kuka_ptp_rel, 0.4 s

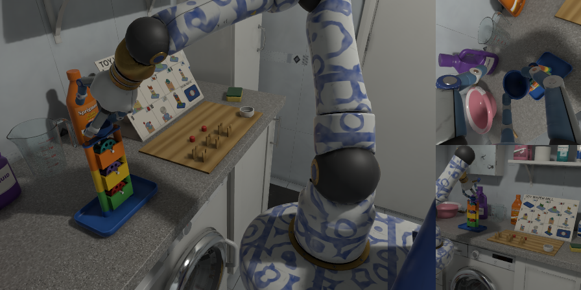R joints 66 34 100 118 100 -51 73, 570 60 257, 70 -3 -72, -72 3 -70, 66, tips 0 -50 147, 33 15 149, -34 15 149. Torso joints 573. Base. Camera 74 485 559, 37 -76 -54, -91 -42 -2

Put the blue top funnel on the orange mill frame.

GRIP(93.3)
SET_index({index_x 33.5, index_y 14.0, index_z 1.2})
SET_middle({middle_x -31.4, middle_y 13.3, middle_z 1.1})
